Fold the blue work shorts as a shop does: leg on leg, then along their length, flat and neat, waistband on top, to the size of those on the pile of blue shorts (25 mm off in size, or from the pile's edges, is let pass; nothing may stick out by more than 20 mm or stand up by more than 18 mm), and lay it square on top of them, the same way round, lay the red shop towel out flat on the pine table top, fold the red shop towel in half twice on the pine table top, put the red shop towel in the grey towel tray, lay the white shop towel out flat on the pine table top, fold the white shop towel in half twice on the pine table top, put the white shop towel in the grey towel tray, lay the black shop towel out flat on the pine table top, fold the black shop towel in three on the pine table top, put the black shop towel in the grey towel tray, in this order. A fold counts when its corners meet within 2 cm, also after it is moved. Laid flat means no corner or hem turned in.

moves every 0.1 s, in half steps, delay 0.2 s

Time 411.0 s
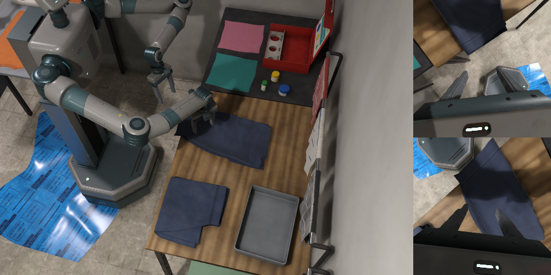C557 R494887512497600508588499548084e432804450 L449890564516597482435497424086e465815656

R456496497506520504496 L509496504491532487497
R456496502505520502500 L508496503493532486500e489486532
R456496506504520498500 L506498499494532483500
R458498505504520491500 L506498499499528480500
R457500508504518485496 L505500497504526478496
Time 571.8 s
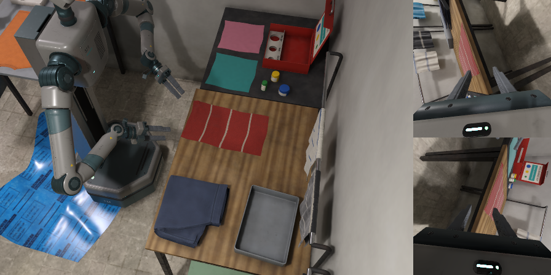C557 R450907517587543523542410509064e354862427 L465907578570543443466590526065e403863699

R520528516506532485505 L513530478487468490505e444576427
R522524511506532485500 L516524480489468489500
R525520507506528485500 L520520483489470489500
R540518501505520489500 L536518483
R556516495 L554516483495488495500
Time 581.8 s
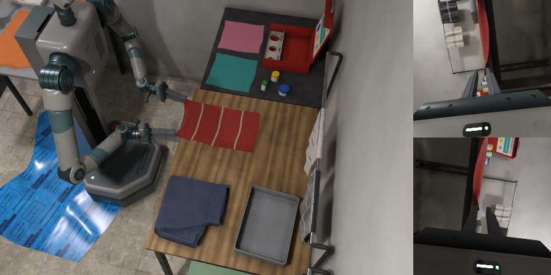C557 R459906518600500499500400500024e347882450 L471907572591501459499600500023e384884678

hold
R498500500500500498503 L500500500500500500497
R496504501499500494508 L500502500
R494510503499500492500 L500504500500500500495
R492512503496500488505 L500504500500500500491
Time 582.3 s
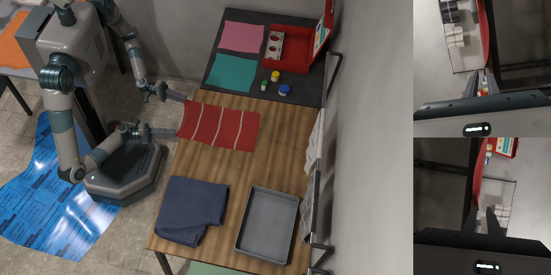C557 R459907517600499499499400500032e347882450 L471907572591500459500600500020e384884677

R490514503496500486500 L498504500
R490514501496500486506 L498504500500500500497
R490514501496500486500 L498504498
R490514503498500486505 L500504498500500500495
R490514503498500484500 L500504498
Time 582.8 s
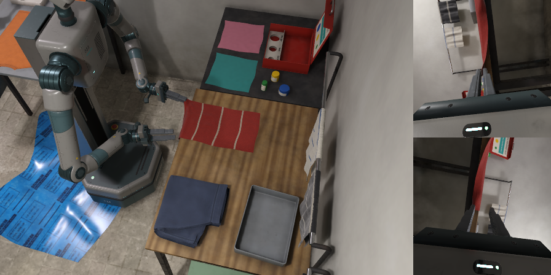C557 R457910518599490500490401502043e347883453 L471908572591500459500600500007e384884677

R492514503498500486500 L500504500
R492512501496500488500 L500504500
R494508503497500492500
hold
R498500502500500498503 L498500500
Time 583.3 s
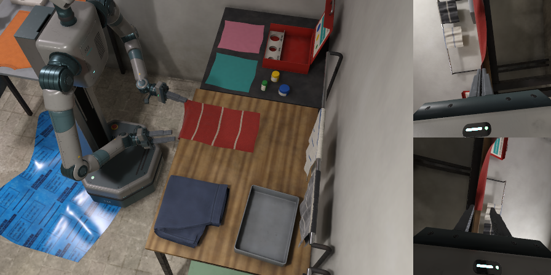C557 R456913518598481500481402504048e349885456 L471909572591500459500600500002e384885676

R498500500
hold
hold
R498498500
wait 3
R506500497501500504503
R516502496501500510509
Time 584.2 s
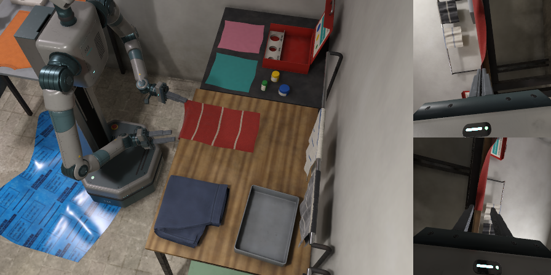C557 R456913519598480500480402504051e349886457 L471909572591500459500600500002e384885676

R527502492504500516500
R535502491505500520500e514490484
R541500491505500520500
R543498492504500518500
R543494492504500516500
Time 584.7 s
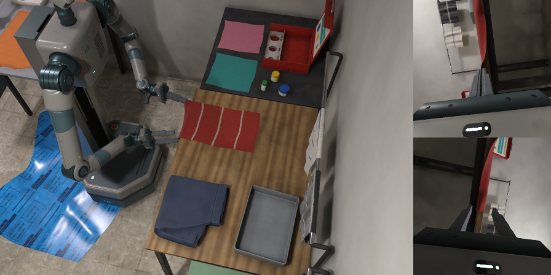C557 R461914517600490499490400502060e350884455 L471909572591500459500600500002e384885676

R541492493502500512500
R533492494501500510500
R525494493
R514496496501500504500
hold
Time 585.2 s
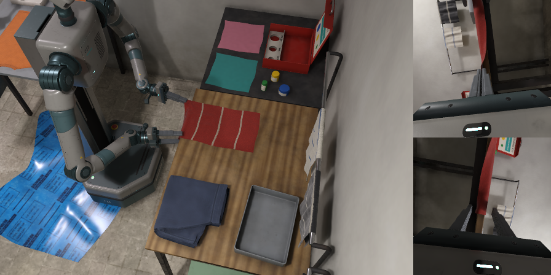C557 R470913516600499499499400500060e354883453 L471909572591500459500600500002e384885676

hold
hold
R498492500
R496486501
R490482501
R486482502
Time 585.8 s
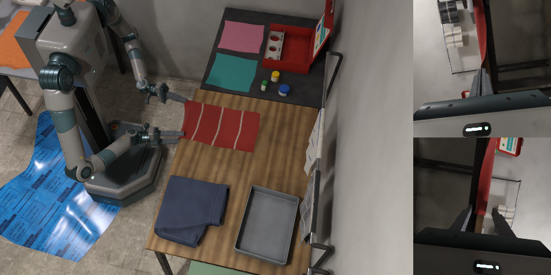C557 R471912515600500499500400500060e354883453 L471909572591500459500600500002e384885676

R482486504
R480490505
R478494505
R478496505
R476496505
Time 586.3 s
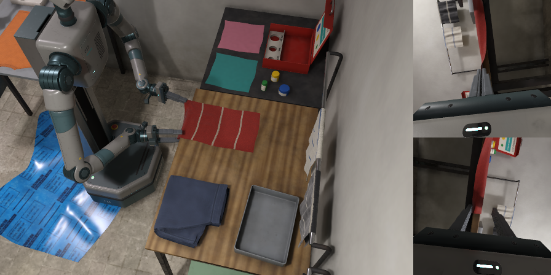C557 R468910516600500499500400500060e352883452 L471909572591500459500600500002e384885676

R478498505
R484498504
hold
hold
hold
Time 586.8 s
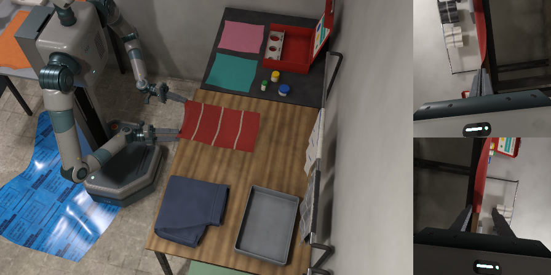C557 R464909517600500499500400500060e350883452 L471909572591500459500600500002e384885676

R490494501499500494490
R484490502498500488464e500500500
R480482505495500480500
R482478504495500476500
R489480506495500480500
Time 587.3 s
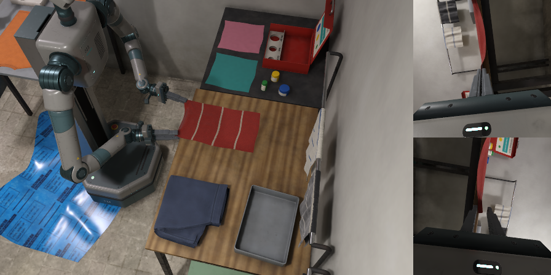C557 R462908517600495499495400501024e349883452 L471909572591500459500600500002e384885676

hold
hold
hold
hold
R498502500500500502494
R498506500501500506488
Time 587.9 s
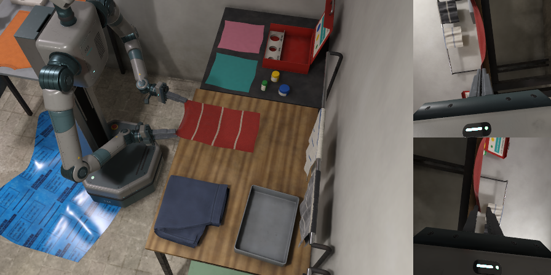C557 R461906518599486499486401503024e350883453 L471909572591500459500600500002e384885676

R498508500501500508500
R498508500501500508496
R498508500503500506500
R500508502503500506495
R500508502503500508500
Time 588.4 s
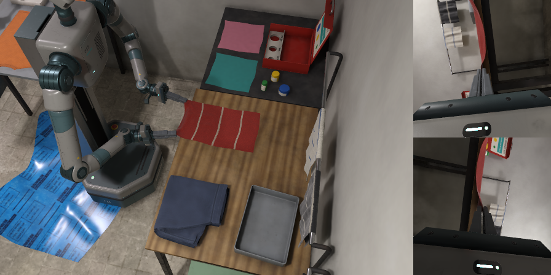C557 R461908518600491499491400502006e349883453 L471909572591500459500600500002e384885676

R498506502501500508500
R498504500
hold
hold
hold
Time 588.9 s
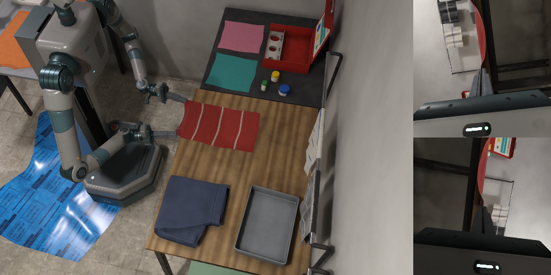C557 R461909518600495499495400501002e349883453 L471909572591500459500600500002e384885676

R502494500501500508500 L502492502501500506500
R504488497504500516500 L504486501502500514500
R506478497505500526500 L508476501505500524500
R508472497508500533500 L510472499506500529500e524488517
R512466496509500537500 L512466496506500533500e540486515
R514466496509500541500 L514466496507500535500
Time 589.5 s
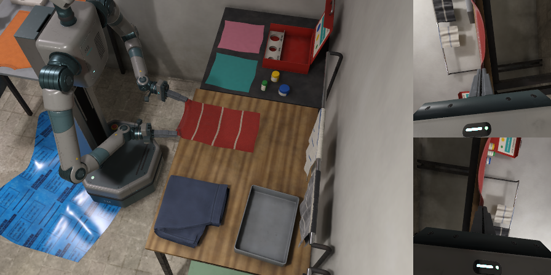C557 R462907517600507499507400498002e348882450 L473907572591511459489599502002e385883678

R514466498509498541500 L516464496509500537500
R514466496509498541500 L516466496509500537500
R514464498509498541500 L516466496509502539500
R516466498509500541500 L516466496507502539500
R518464498507500541500 L518464496507502539500
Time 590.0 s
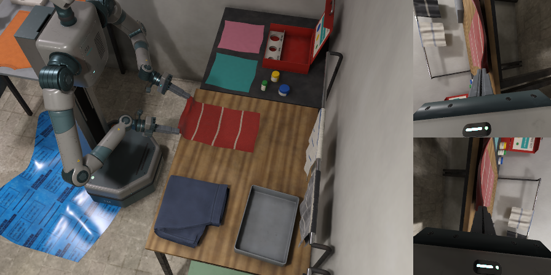C557 R465900516594535501535407492002e357877444 L476900571585536461464593508002e398880680

R520464495507500541500e597466483 L518464496509500541500
R520462495508498543500 L520462495509500541500
R520462495510500543500 L520462495510500543500
R522462495510500543500 L522462495509500541500
R520464497509500541500 L522462495509500541500
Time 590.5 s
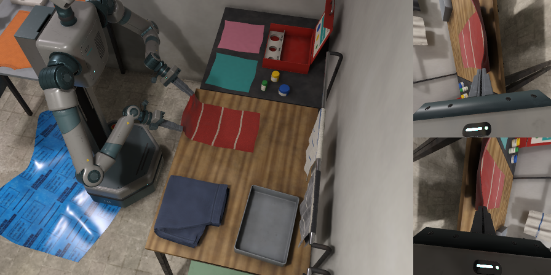C557 R470892515580560504560421487002e376870441 L481892571571561464439578513002e418875675

R520466495509500541500 L521464493509500541500
R520468495509500541500 L522466495510500543500
R520468495510500543500 L522466495508500543500
R522468497510500543500 L522468495508500543500
R520468497510500543500 L522470495507502541500
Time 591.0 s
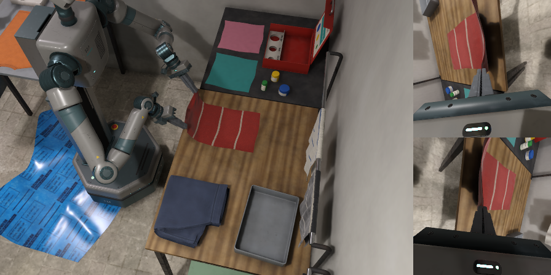C557 R475886514559580508580443482002e394862441 L486886569550581469419556517002e437867666

R520470497509498541500 L521470493509502541500
R518472496507498541500 L521472493509500541500e571446458
R518474496507500539500e566448511 L519474493509500539500e572434468
R514480498506500533500e557448505 L516478496506500533500e560436480
R510484499505500526500e542454498 L512484498505500526500e545448488
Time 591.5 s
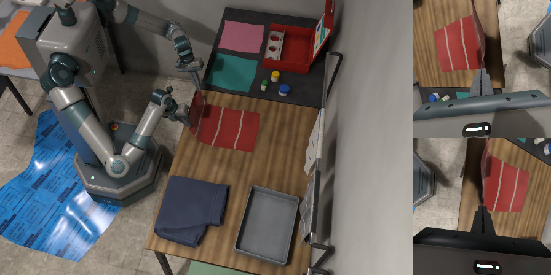C557 R479880513532594514594471480002e409852444 L491880568523594474406529520002e452857657

R504490499504500516500e524472499 L504490499502500516500
Re512486498
hold
hold
hold
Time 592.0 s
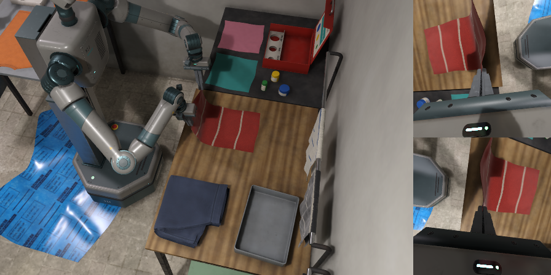C557 R481878513521596516596483479002e415846443 L493878568512596476404517521002e458851655

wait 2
B505500500
B513499500
B524498500
B533498499
B542498499
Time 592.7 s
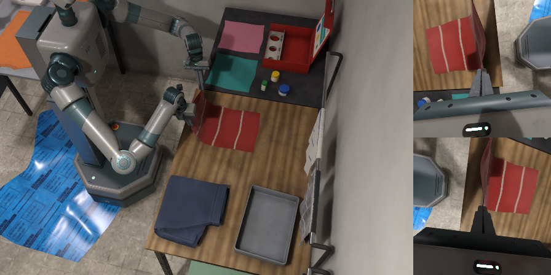C557 R483878512522596516596482479002e419846442 L495878567513596476404518521002e462851654

B548497499
B552497499
B554497499
B554497499
B553497499
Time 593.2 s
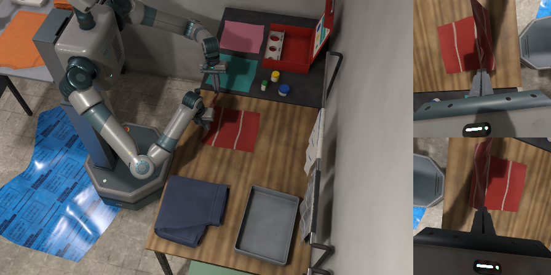C557 R506878505521596516596482479002e442846435 L519878560512596476404517521002e487851647

B550497499
B545497499
B538498500
B529498500
R494496503 B520499499
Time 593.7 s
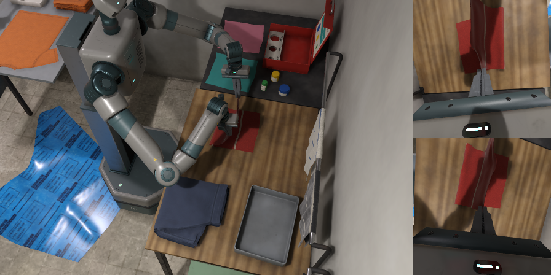C557 R531879498521596516596483478002e466846428 L543879552512596476404517522002e510851640

L496496503 B510499499
hold
hold
hold
hold
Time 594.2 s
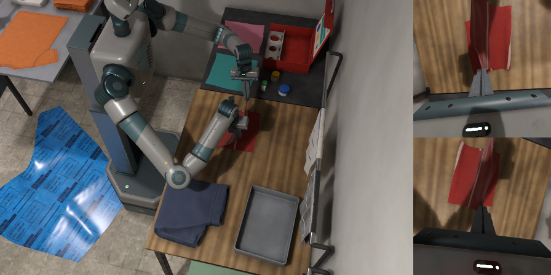C557 R538878496521596516596482478002e471846426 L550878550512596476404517522002e516851639

hold
hold
hold
hold
hold
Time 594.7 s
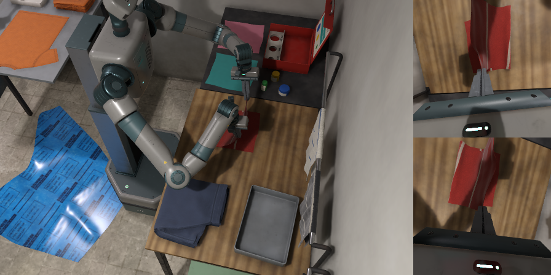C557 R538878496521596516596483478002e471846427 L550878550512596476404517522002e516851638

hold
R492490503500500502500e506490497 L492490503500500502500e506490501
R483480506501500506500e511478492 L485480506501500506500e513478506
R471466510501500510500e518460485 L473466512503500510500e522460513
R463458513504498514500e522448481 L464458515504500514500e527448518
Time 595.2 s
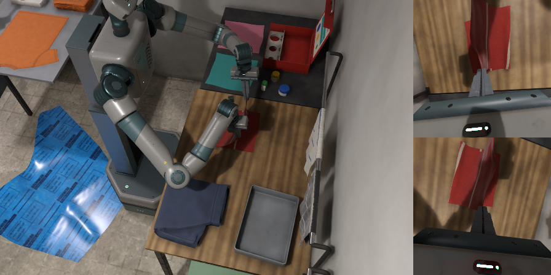C557 R537877496521596516596483478002e471845426 L549877551511596476404517522002e516849639

R458452514504498516500e523438479 L458452516504500516500e529438520
R456452514504498518500e521436479 L456452514502500518500e529436520
R454452517504500518500e522434481 L454452515502500518500e527434520
R452454517505500520500e520434481 L452454515502500518500e525436521
R452454515504500518500e516436482 L450454517504500516500e521436521
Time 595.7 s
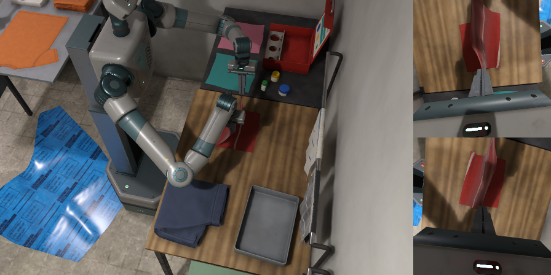C557 R529868499511598519597493479002e476833422 L542868554502598478403506522002e522838643

R450456515504500514500e512450486 L450454517504500514500e517438522
R450456515504500512500e509464493 L450456515504500512500e515436522
R448458515503500510500e509464493 L450458515502500512500e512438525
R448460515501500510500e509456489 L448460515502500512500e511438523
R447466513502500512500e507462491 L446466516502500512500e507454519
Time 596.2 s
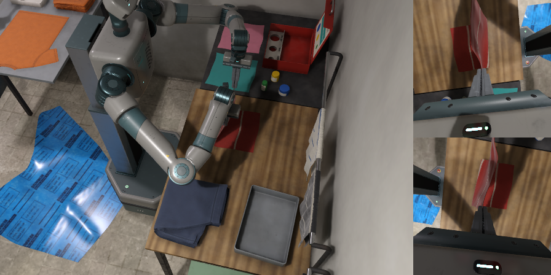C557 R519860502501598521598503478002e478823419 L532860557493598481402497522002e526824648

R448484515502498512500e501482492 L443484514501500510500
R447504513504498512500 L445504514501500510500
R451526513 L449526513501500510500
R457538510501500508500 L453538513
R461546509501500506500 L457546510503500506500
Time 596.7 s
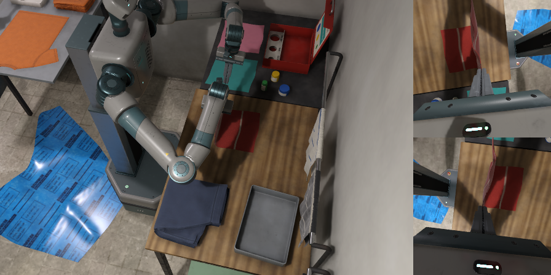C557 R509857505495597523597510479002e478819417 L521857560486597481403490521002e525820652

R463546511501500506500 L461546509503500504500
R467540509 L467540509503500504500
R477530507 L475530508501500504500
R484518504 L484516504
R492508501
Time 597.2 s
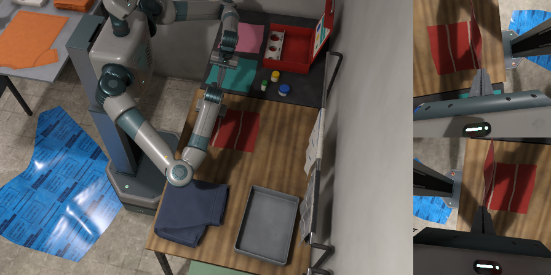C557 R502866507491597523597513479002e475825417 L514866562483597483403487521002e522825655

hold
L498500500
hold
hold
hold
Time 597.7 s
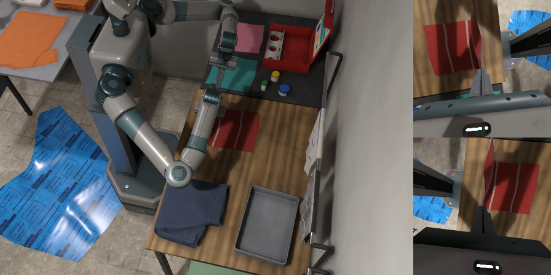C557 R501868507491597523597514479002e474826417 L513867562482597483403486521002e522826655

hold
R508500497501500504500 L508500497500500502500
R519502493 L519502493501500504500
R533506489503500508500 L533506489501500506500
R543512488503500508500 L544512486501500508500
R549516487503500510500 L550516485503500508500
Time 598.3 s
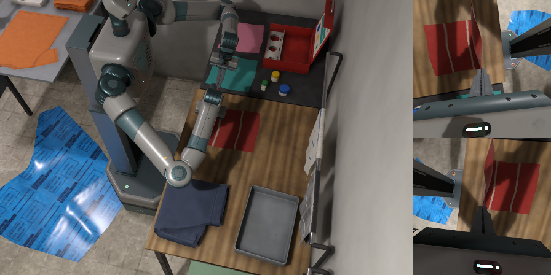C557 R503868506490597523597515479002e475826417 L515868562481597483404484521002e522826654

R551520487501500508500 L552520485503500508500
R549526487501500508500 L549524487503500508500
R547530487501502508500 L547530487501500508500
R543534488501502508500 L545534490501500508500
R541536488501500508500 L543536488501500508500
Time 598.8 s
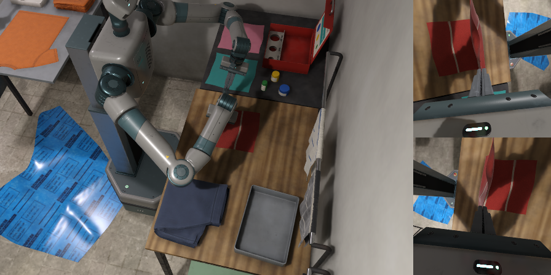C557 R514872503483595525595522480002e477827420 L526872559474595485405478521002e524827649

R541538488501500508500 L541538490501498508500
R541538488501500508500 L541540490501498508500
R541538490501500508500 L541540490501500508500
R541538490501500508500 L541538490503500508500
R541540490501500508500 L541538488503500508500
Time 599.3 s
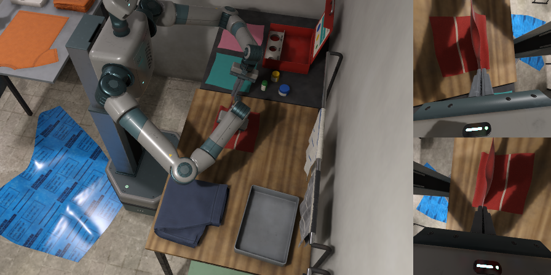C557 R523880501477594526594529480002e479830424 L535880556468594485406471520002e525831644

R541540490501502508500 L541538488503500508500
R541540490503500508500 L543540490501500508500
R541538490503500508500 L541540490501500508500
R539538491503500508500 L541538492501500508500
R539538491501502508500 L541538490503500508500
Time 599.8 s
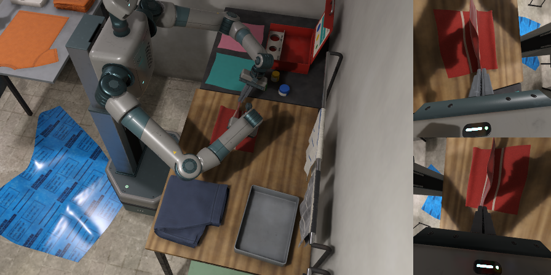C557 R532889499471592528591535480002e483832430 L544889554462591487409465520002e527833635

R539538491501500508500 L541538490503500508500
R541538490501500508500 L541538488503498508500
R543538490501500510500 L541538488503498508500
R541536488501500510500 L541536490503500508500
R533530491501500508500 L535530491503500508500
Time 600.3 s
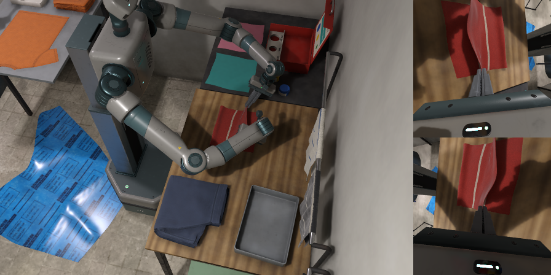C557 R540897497465589530589542481002e489834439 L553897552456589488411458519002e529834625

R525522492501500506500 L525522494501500508500
R514512496 L514512496
L504504499
hold
hold
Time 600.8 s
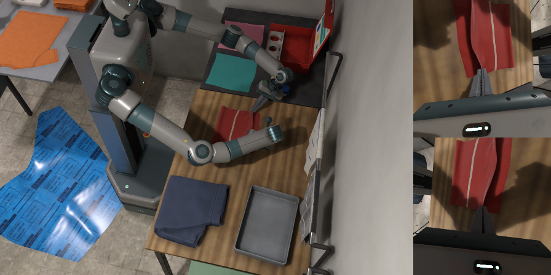C557 R547903495460586531586547482002e493834447 L559903550450586489414453519002e530834615

hold
hold
R500500500500500502500 L500500500
R504502499 L504502499500500502500
R508506497501500504500 L508506499501500504500
R512508496501500504500 L512508498503500504500
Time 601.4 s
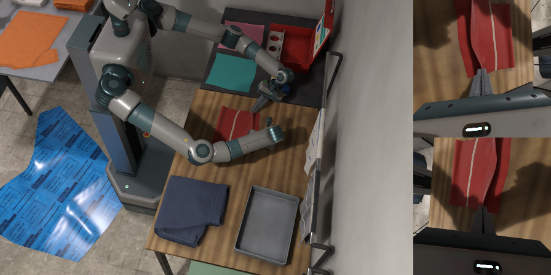C557 R547903495460586530586547482002e494833448 L559903550451586489414453519002e530834615

R514510496501500506500 L512510498503500504500
R514510496499500506500 L512510498503500504500
R513510494499500506500 L512510498501500506500
R514508496501500506500 L512508496501500506500
R510506497 L510506499
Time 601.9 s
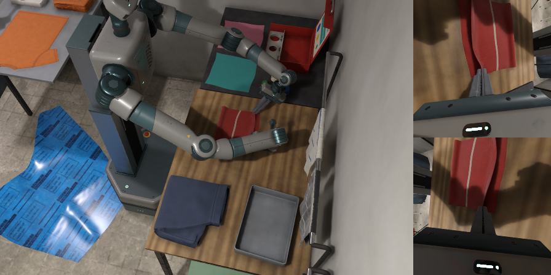C557 R550905494456584531584550482002e498832455 L562905550448585490415450518002e530833607

R506504497501500504500 L506504499503500504500
hold
hold
L496498501
R496498501
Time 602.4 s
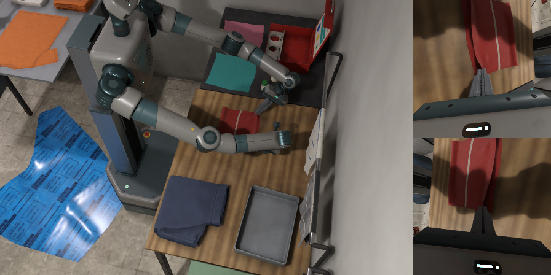C557 R552907493454583531583553482002e501831461 L565906549445583491417447518002e531832600

hold
hold
hold
hold
hold
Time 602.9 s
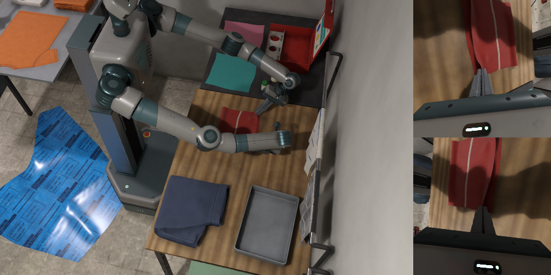C557 R553907493454583531583553482002e501831462 L565907549445583491417447518002e531832600

R492496501 L494496501
hold
hold
R494496501
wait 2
R500496498500500498500 L496498503500500498500
R504498497499500496500 L496496503499500496500
R504496497
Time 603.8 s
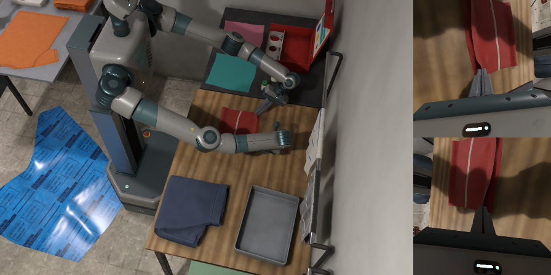C557 R552907493454583531583553482002e500831461 L564906549445583491417447518002e531832601

hold
L496498501
R496498499
hold
hold
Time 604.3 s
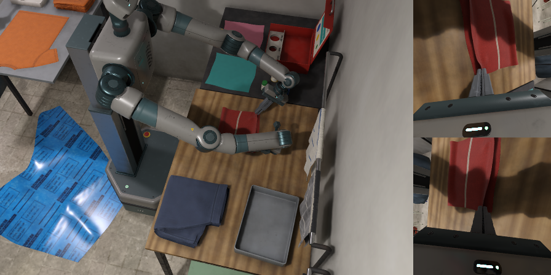C557 R553906493455584531584551482002e500831461 L564906550447584490416449518002e531832603

hold
R496496501500500500510 L498496500500500500510
R496494501500500500516 L498494500500500500516
R496492501
R496492501 L498492500
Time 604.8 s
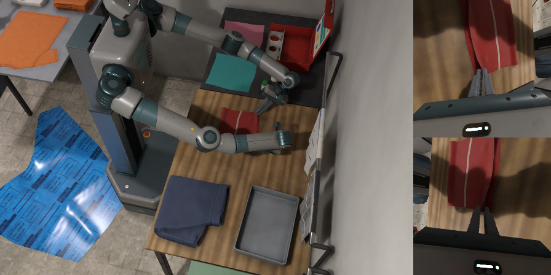C557 R553906493455584531584552482018e501831461 L565906550446584490416448518018e531832603

hold
hold
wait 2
R502492500499500496500 L502492500497500496500
R508486499499500494500 L508486499497500494500
R514476498499500490500 L514476498497500490500
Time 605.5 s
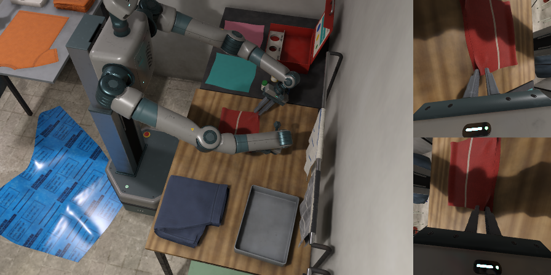C557 R553906493455584531584552482018e501830460 L565906549446584490416448518018e531832603

R516468496496500486500 L516470496498500486500
R516462496496500482500 L516464498498500482500
R514460496495500478500 L514460498495500478500
R510458497497500478500e485484448 L512458496495500478500e507482548
R508460499497500478500 L510458499495500478500
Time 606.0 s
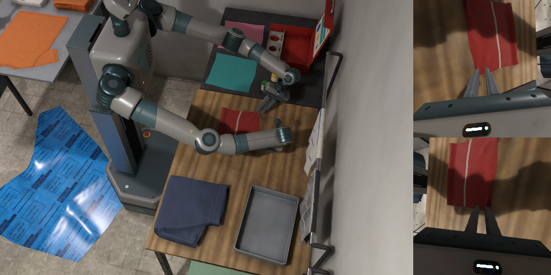C557 R557901492462588529588544481018e499828453 L568901549454588489412456519018e532830609

R504464499498500482500 L506464499496500484500
R502474500498500488500 L502472500496500488500
R500484500
hold
L498496500
